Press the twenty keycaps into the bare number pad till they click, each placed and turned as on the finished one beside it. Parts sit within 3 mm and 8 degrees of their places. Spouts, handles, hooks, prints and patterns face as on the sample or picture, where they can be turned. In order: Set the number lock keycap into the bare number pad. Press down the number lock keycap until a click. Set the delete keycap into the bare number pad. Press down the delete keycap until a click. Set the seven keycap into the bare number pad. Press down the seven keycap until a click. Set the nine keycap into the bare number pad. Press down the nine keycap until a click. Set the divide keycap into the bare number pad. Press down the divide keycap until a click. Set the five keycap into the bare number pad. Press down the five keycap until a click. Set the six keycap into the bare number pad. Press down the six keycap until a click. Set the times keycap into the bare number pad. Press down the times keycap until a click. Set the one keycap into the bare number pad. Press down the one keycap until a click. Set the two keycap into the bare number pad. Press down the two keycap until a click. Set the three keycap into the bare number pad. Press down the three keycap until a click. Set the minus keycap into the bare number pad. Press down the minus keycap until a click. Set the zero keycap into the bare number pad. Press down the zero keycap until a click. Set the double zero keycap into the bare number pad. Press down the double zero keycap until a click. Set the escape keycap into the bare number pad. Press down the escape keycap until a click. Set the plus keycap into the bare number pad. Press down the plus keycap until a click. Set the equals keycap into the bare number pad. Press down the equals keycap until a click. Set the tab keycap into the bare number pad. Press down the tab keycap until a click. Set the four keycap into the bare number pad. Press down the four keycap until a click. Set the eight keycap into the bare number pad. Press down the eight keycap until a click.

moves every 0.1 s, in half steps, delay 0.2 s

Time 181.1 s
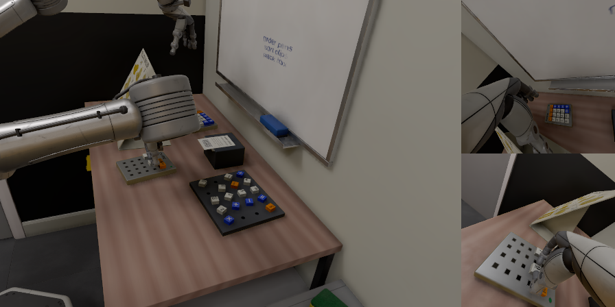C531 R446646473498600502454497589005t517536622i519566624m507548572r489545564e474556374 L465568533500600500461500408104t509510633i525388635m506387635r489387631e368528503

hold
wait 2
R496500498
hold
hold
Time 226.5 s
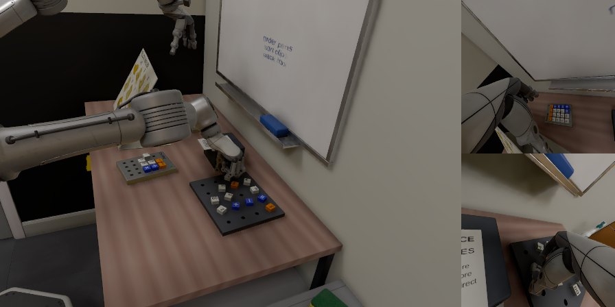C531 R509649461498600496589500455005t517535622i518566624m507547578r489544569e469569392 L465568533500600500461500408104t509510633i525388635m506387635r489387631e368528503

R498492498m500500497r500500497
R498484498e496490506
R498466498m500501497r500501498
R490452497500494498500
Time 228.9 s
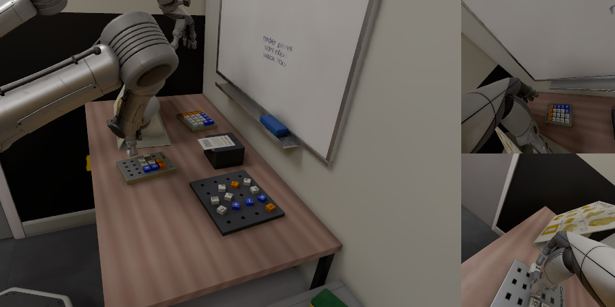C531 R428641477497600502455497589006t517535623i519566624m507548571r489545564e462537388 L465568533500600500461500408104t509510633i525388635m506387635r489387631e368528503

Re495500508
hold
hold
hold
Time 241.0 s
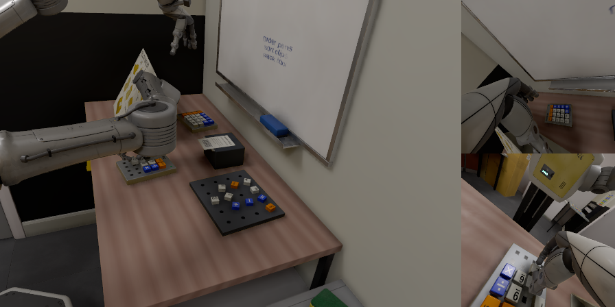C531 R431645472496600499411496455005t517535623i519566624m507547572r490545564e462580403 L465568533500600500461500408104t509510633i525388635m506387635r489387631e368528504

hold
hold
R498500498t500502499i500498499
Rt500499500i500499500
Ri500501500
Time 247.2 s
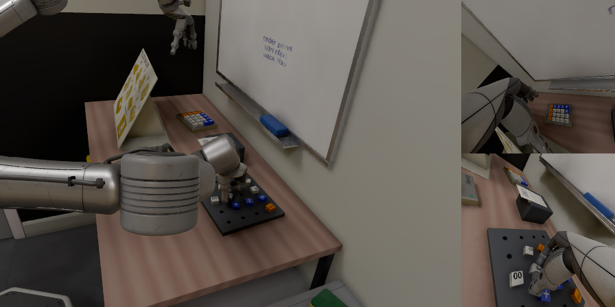C531 R509649437504600498538500593006t517535622i519566625m507547580r490544571e478567333 L465567532500600500461500408104t509510633i525388635m506387635r489387631e368528503

Rt500504499m500500496
Rr500500497
R498492500m500500497r500500497
R498482500m500500497r500500497
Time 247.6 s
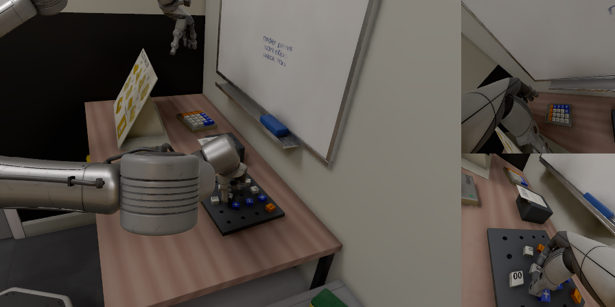C531 R509649437504600498538500593006t517534622i519565624m507547577r490544568e478567333 L465568532500600500461500408104t509510633i525388635m506387635r489387631e368528503

R496466500e498476506
R490450501500498500500m500501497r500501498
R459442515500488500500
R424446531500476500500
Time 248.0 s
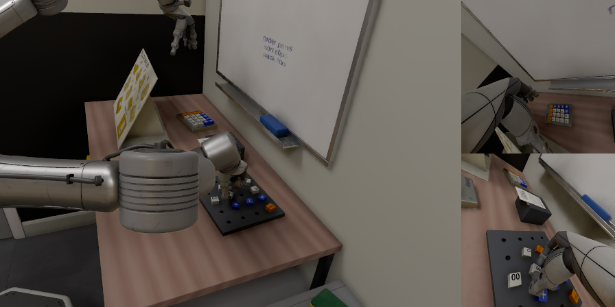C531 R509646437504600498538500593005t517535622i518565624m507547574r490544565e478564333 L465568532500600500461500408104t509510633i525388635m506387635r489387631e368528503

R395460543502466502500
R380476548502460504500e501482536
R372488549502458504500e503486546
R372494551502458504500e502488552
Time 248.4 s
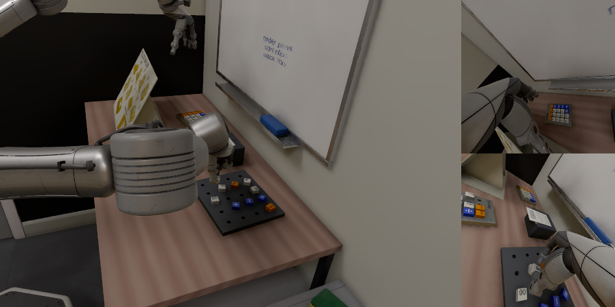C531 R496636442504600500524499597006t517535622i518565624m507548571r490545564e477558333 L465567532500600500461500408104t509510633i525388635m506387635r489387631e368528503

R372500551502458504500
R372504549502458504500
R372508549502458504500
R376512550500458504500
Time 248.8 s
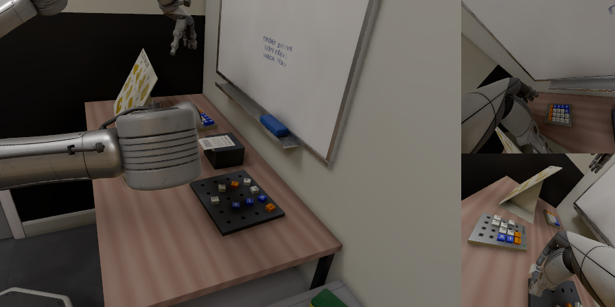C531 R470634452502600502493498600006t517535622i518565624m507548571r490545564e477555343 L465568532500600500461500408104t509510633i525388635m506387635r489387631e368528503

R387516544500462504500e494504584
R403518537502468504500e493508576
R434518525502478502500
R461518513502488502500
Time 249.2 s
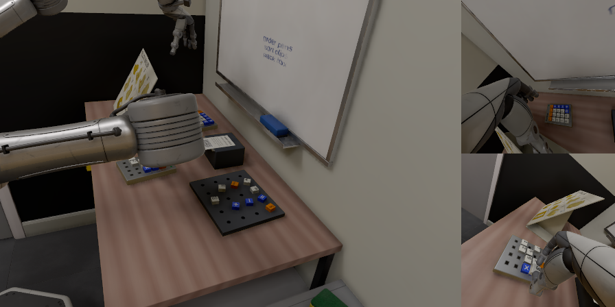C531 R445637463499600502464498593006t517535622i518565624m507548571r490545564e477556359 L465568533500600500461500408104t509510633i525388635m506387635r489387631e368528503

hold
R494502500
R498498498500500500500
hold
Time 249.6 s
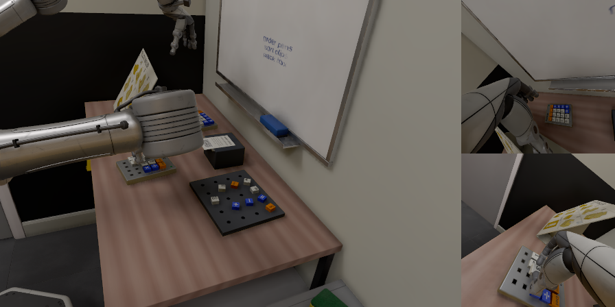C531 R435641466497600502454497589006t517535622i518565624m507548571r490545564e476559366 L465568533500600500461500408104t509510633i525388635m506387635r489387631e368528504

hold
hold
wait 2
R498500498
hold
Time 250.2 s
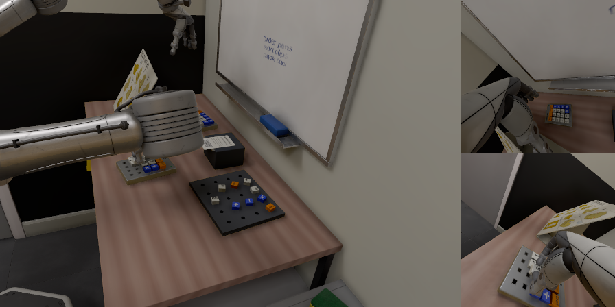C531 R435641466497600502454497589006t517535622i518565624m507548571r490545564e476559366 L465568533500600500461500408104t509510633i525388635m506387635r489387631e368528504

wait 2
R496512498500500498500
R496524500502500498500
R496524500t500504498
R498516500
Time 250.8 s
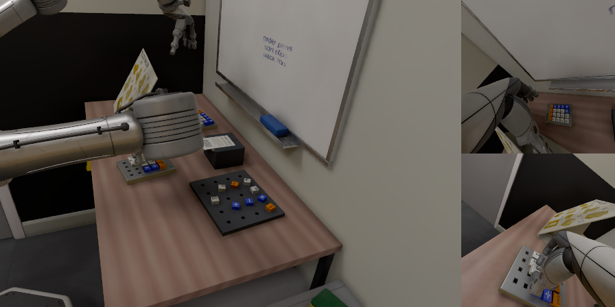C531 R435643466498600502454497589006t517535622i518565624m507548571r490545564e476559366 L465568533500600500461500408104t509510633i525388635m506387635r489387631e368528504

R498510498
R498508498500500498500
hold
Rt500504499
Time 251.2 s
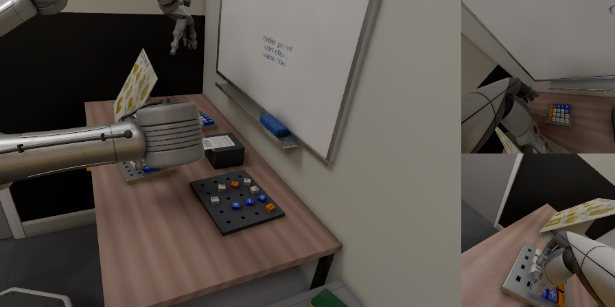C531 R435646466498600503454496589006t517535622i518566624m507548571r490545564e477564366 L465568533500600500461500408104t509510633i525388635m506387635r489387631e368528504

hold
Rt500504499
Rt500503499i501497499
Rt500501500i500499500
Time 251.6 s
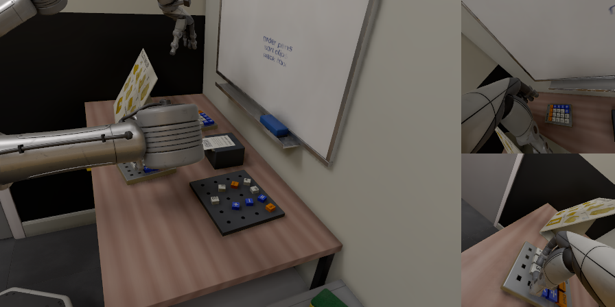C531 R435646466499600503454497589006t517535622i518566624m507548571r490545564e477564366 L465568533500600500461500408104t509510633i525388635m506387635r489387631e368528504

R498500500t500499500i500501500
hold
R498498498t500498500i500502500
R498492498t499495500i499505500m500499504r500499503
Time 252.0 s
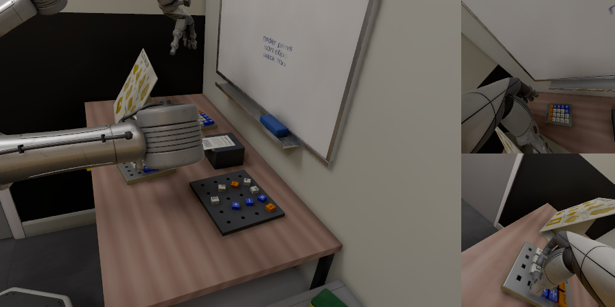C531 R435647467499600503454497589006t517535622i518566624m507548571r490545564e477564367 L465568533500600500461500408104t509510633i525388635m506387635r489387631e368528504

R498488498t499496500m500499506r500499505
R502486494494500496500m500500506r500499506
R507486488486498493500m500500504
R509492487481498491500r500500502
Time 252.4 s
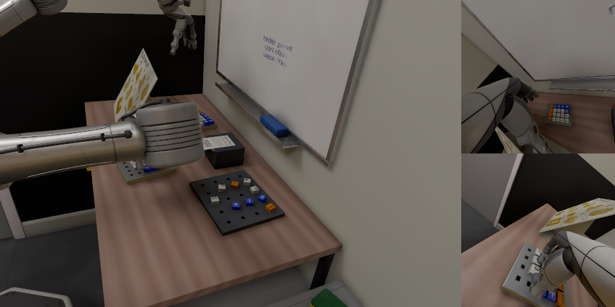C531 R435645466499600503454497589012t516530622i518571624m507547576r490544568e477563366 L465568533500600500461500408104t509510633i525388635m506387635r489387631e368528504

R511500487481500491500m500500502r500500501
R509510491486500493500
R502520494e497504514
R498526498e499514512
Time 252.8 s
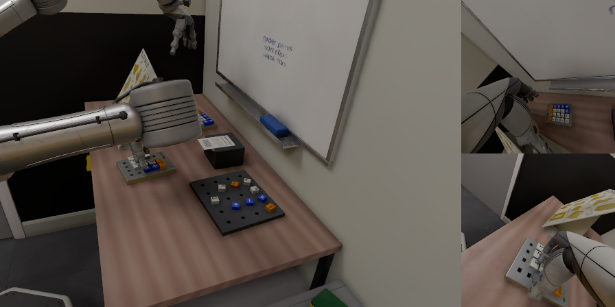C531 R438645463505599490454511588013t516530622i518572624m507547579r490543571e475556370 L465568533500600500461500408104t509510633i525388635m506387635r489387631e368528504

R498528498
R498526496
Ri499505504
Ri498507505
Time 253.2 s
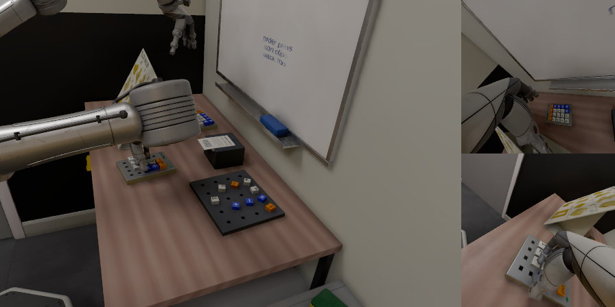C531 R438647464506599490454511588011t516530622i519567620m507547580r490543571e474557372 L465567532500600500461500408104t509510633i525388635m506387635r489387631e368528503

Ri498508506
R501516492i498509507
R503498490496504498500i498511507
R511478487496510498500i498511508
R544470479500528498500i498511506
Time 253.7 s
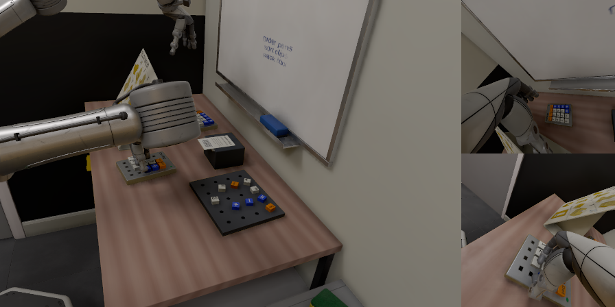C531 R438647464505599491454511588011t516530622i519567620m507547580r490543571e475557372 L465568533500600500461500408104t509510633i525388635m506387635r489387631e368528503

R576470469502550498500i499505502
R601476459504568500500i500496497
R611482454506576498500i501493496
R618488452506580496500e509520426
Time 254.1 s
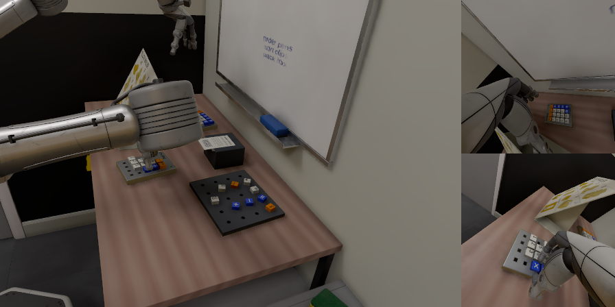C531 R447642460504599489473511596017t516530622i517579628m507547580r490543571e476555363 L465568533500600500461500408104t509510633i525388635m506387635r489387631e368528503

R620492452504582496500
R620494452504582496500
R620496452502582494500i500499500
R618498452502582494500
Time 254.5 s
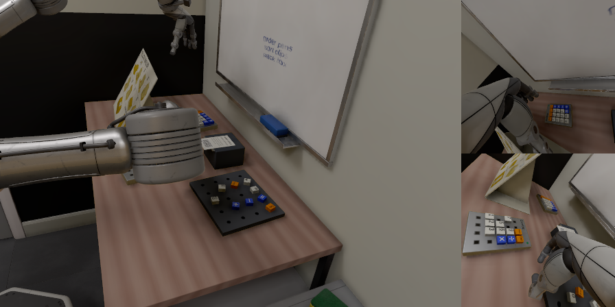C531 R471640450499600492529508595013t516530622i518572624m507547580r490543571e478558346 L465567532500600500461500408104t509510633i525388635m506387635r489387631e368528503

R617498454502582494500e502512498
R617500454501582492500e501506510
R615502456499580492500e502508522
R605506459498572494500e504516532
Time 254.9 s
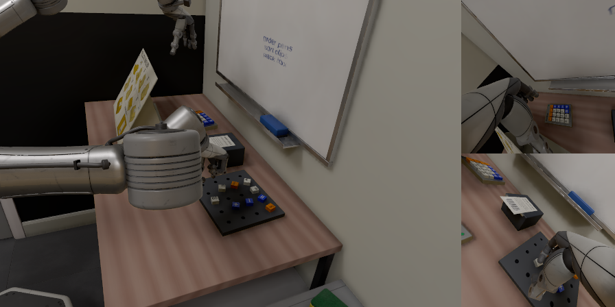C531 R496639441497600496578505563013t516530622i518572624m507547580r490543571e478562340 L465567532500600500461500408104t509510633i525388635m506387635r489387631e368528504

R591508466498562494500e504514534
R562510476498544494500e504518534
R535510486498526496500
R512506495498512498500
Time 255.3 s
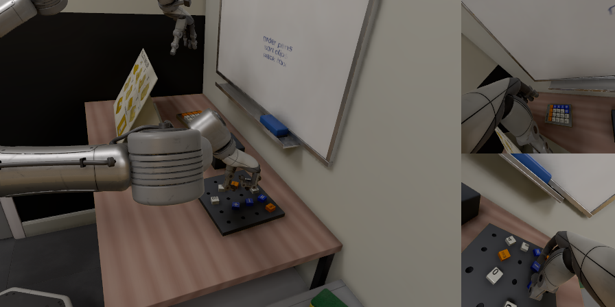C531 R519641432499600497599502515013t516530622i518572624m507547580r490543571e479564344 L465568532500600500461500408104t509510633i525388635m506387635r489387631e368528503

R502502498
hold
hold
hold
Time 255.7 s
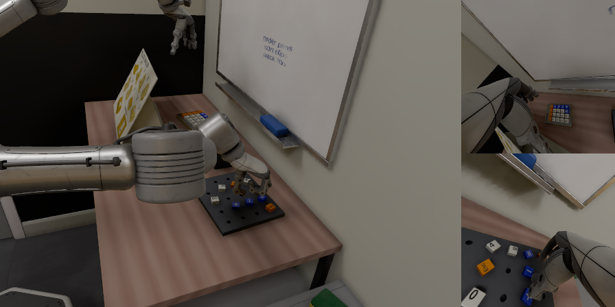C531 R524643430500600496600500503013t516530622i518572624m507547580r490543571e479565347 L465568532500600500461500408104t509510633i525388635m506387635r489387631e368528503

hold
hold
R496496502
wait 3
R498518504
R500538506500498500500t500501501i500498500
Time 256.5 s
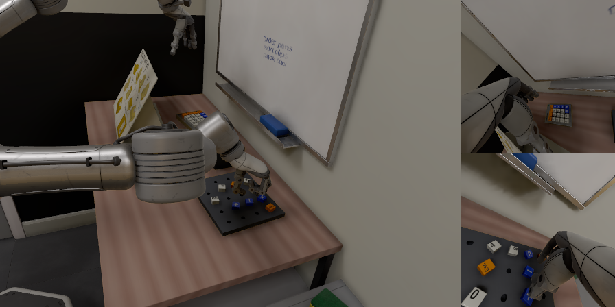C531 R524642430500600496600500503013t516530622i518572624m507547580r490543571e479565347 L465568532500600500461500408104t509510633i525388635m506387635r489387631e368528503

R500536504t501504501i501495500
R498520500t501505500i501495500
R498506500t501506500i501494500
Rt501506500i500495500
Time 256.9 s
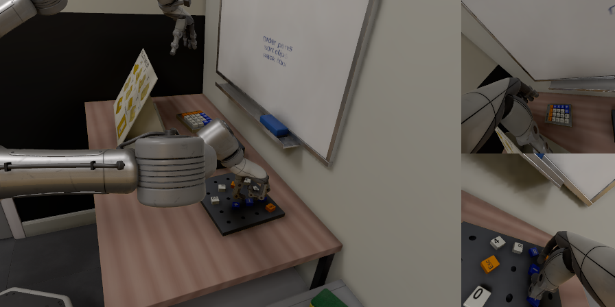C531 R524648431500600495600501504011t516531623i518570624m507547580r490543571e480569348 L465568533500600500461500408104t509510633i525388635m506387635r489387631e368528503

R498498500t500502499i500498499
Rt500503498i500496497m500500497r500500498
Rt500503498i501496497r500500497
Rt501505499i501495499m500500496r500500497
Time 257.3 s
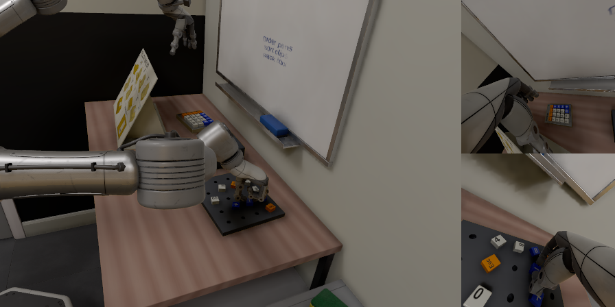C531 R524649431500600496600500504005t517535623i518566625m507547580r490543571e480570348 L465567532500600500461500408104t509510633i525388635m506387635r489387631e368528504

Ri501495499m500500497r500500497
R498492500m500500497r500500497
R498482500m500500497
R498466500m500500497r500501498
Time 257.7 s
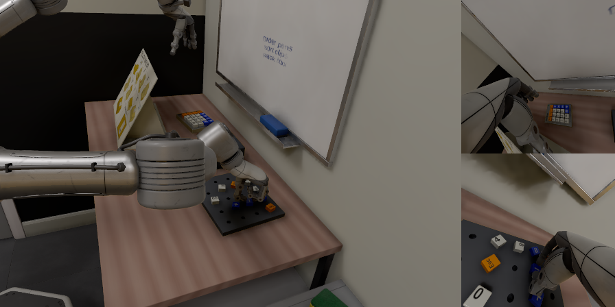C531 R524649431500600496600500504005t517535622i519566624m507547575r490543567e480570348 L465568532500600500461500408104t509510633i525388635m506387635r489387631e368528503

R492452501500494500500e498476500
R469448510500466500500e496466476
R443452518500436498500e495470458
R424464523502414500500e494480445
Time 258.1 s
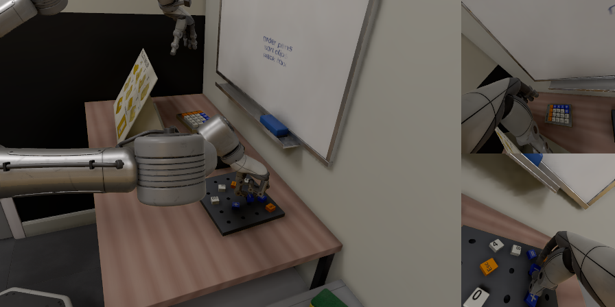C531 R524643431500600496600500505005t517535623i519566624m507547572r490544564e479566347 L465568532500600500461500408104t509510633i525388635m506387635r489387631e368528503

R416474526502404502500e493486449
R414484528502400502500e493486459
R414488530504398502500e494482477
R414492530504398502500e494474496
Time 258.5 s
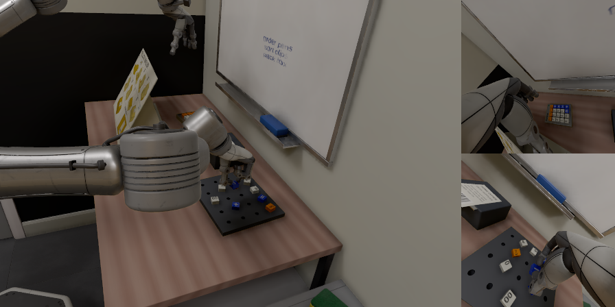C531 R510636436503600496582500557005t517535623i519566624m507547572r490544564e478561337 L465567532500600500461500408104t509510633i525388635m506387635r489387631e368528504

R414494528504400502500e495464518
R420496527502406504500e496462536
R428496525502414502500e501488538
R428498527502416502500e511534539
